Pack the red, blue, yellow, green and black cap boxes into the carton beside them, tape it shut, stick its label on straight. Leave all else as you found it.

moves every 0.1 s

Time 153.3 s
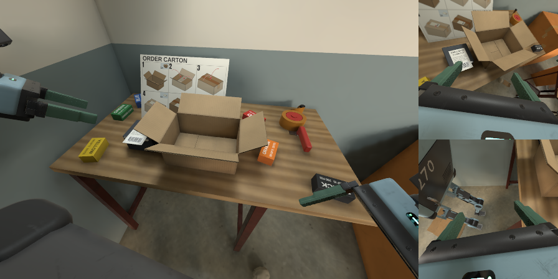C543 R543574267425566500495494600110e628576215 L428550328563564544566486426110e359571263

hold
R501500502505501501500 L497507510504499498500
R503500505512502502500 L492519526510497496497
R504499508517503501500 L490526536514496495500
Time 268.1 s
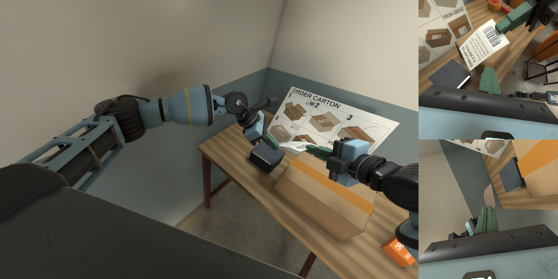C543 R576587331466542584514591460000e619599222 L556595339573564475468500405000e443558330

R500518481502481501500
R499517481502481501500
R499513480503481501500
R500507481503483501500
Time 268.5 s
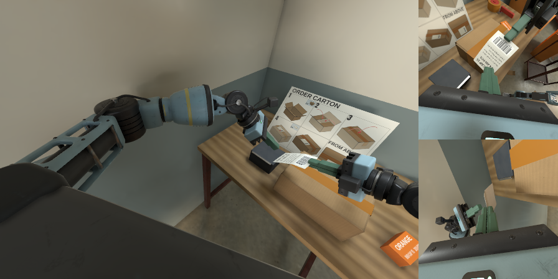C543 R576593323446539575522592468000e624595211 L556595339573564475468500405000e443558330

R500502489502489500500
hold
hold
hold
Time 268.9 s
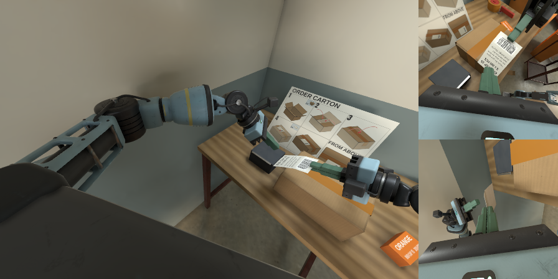C543 R576594321439538570525593472000e625594209 L556595339573564475468500405000e443558330

hold
B499496500
B499490500
B498483500
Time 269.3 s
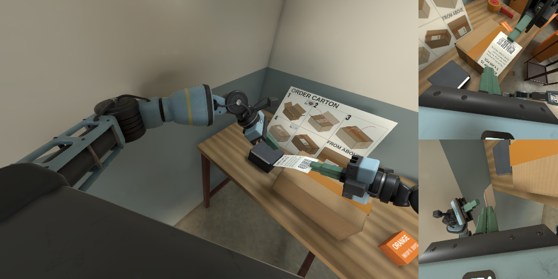C543 R576594321439538570525593472000e624594210 L556594339573564475468500405000e443558330

B497476500
B496471501
B496468501
R501500499 B495468500
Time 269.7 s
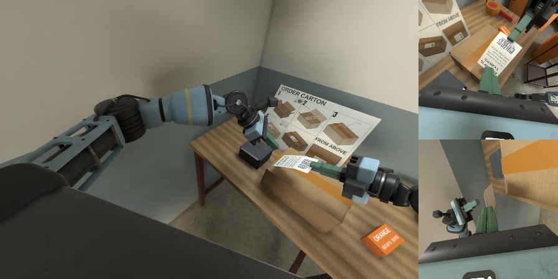C543 R576594321439538570525593472000e623594210 L556595339573564475468500405000e441558331

B495468500
B496469501
B497472501
B497477500
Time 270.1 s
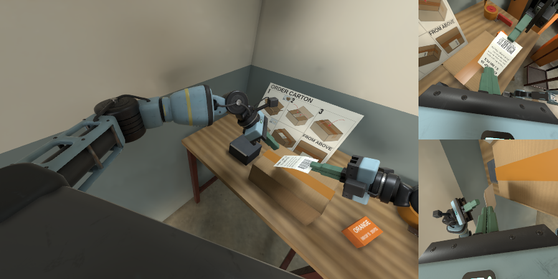C543 R576594321439538570525593472000e623594210 L556595339572564475468500405000e441558331

B497484500
L498500501 B498490500
hold
hold
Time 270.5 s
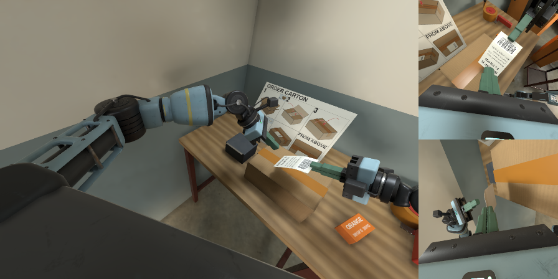C543 R576594321439538570525593472000e624594210 L556595339573564475468500405000e443558330

hold
hold
hold
R501509500
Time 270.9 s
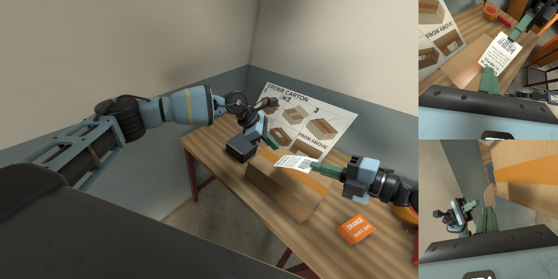C543 R576594321439538570525593472000e624594209 L556595339573564475468500405000e443558330

R501518500 L501502500
R501522500 L504512499
R501521500 L507522497
R501521500 L509527497500501500500
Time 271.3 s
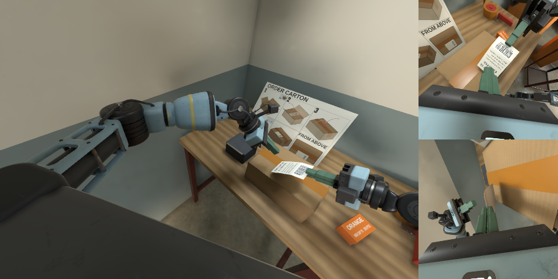C543 R577603321439538570525593472000e622597208 L558601338572564475468500405000e445560329

R501521500500499501500 L509527497
R500521500 L509527497
R501522500 L508527497
R501521500 L508527497500501500500
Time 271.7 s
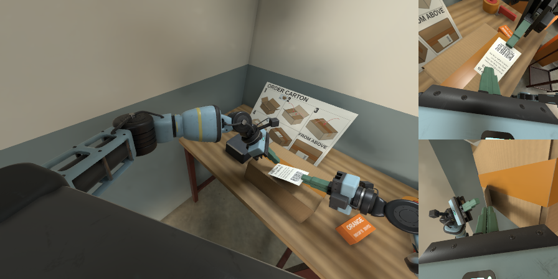C543 R577613321438537569524593472000e619601206 L562613337572564474467500406000e450567327

R500520500 L508526497
R501513500 L506521498
L503516498
L501512499
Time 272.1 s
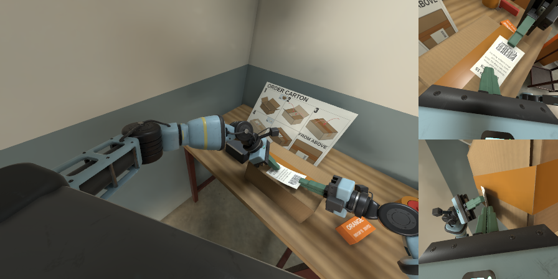C543 R577617321438537569524593472000e618603206 L564622336572564474466500406000e453573325

L500512499
L499509500
hold
hold
